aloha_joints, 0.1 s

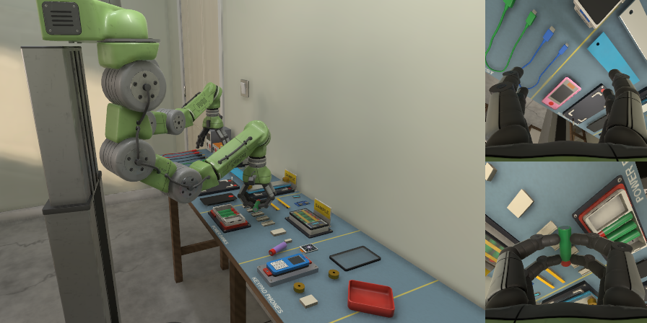R joints -28 -11 53 71 120 148 -4, 437 -12 60, 0 -1 -100, -88 47 -1, 12, tips 18 -15 130, 18 13 131, -18 13 131, -18 -15 131. L joints 46 -10 79 41 123 145 -142, 384 517 130, 0 0 -100, 78 -63 0, 126, tips 18 74 147, 18 -74 147, -18 -74 147, -18 74 147. Torso joints 730. Base. Camera 115 -1043 580, 24 92 -32, 97 -26 0
[0.809, -0.170, 1.387, 0.722, 2.138, 2.522, -2.487, 1.00, 0.018, 0.074, 0.147, 0.018, -0.074, 0.147, -0.018, -0.074, 0.147, -0.018, 0.074, 0.147, -0.484, -0.200, 0.919, 1.245, 2.090, 2.575, -0.073, 0.10, 0.018, -0.015, 0.130, 0.018, 0.013, 0.131, -0.018, 0.013, 0.131, -0.018, -0.015, 0.131, 0.730, 0.000, 0.000, 0.000]

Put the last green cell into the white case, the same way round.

[0.809, -0.170, 1.387, 0.723, 2.139, 2.522, -2.487, 1.00, 0.018, 0.074, 0.147, 0.018, -0.074, 0.147, -0.018, -0.074, 0.147, -0.018, 0.074, 0.147, -0.537, -0.210, 0.890, 1.303, 2.064, 2.616, 0.115, 0.00, 0.018, -0.010, 0.128, 0.018, 0.003, 0.126, -0.018, 0.001, 0.125, -0.018, -0.002, 0.123, 0.730, 0.000, 0.000, 0.000]
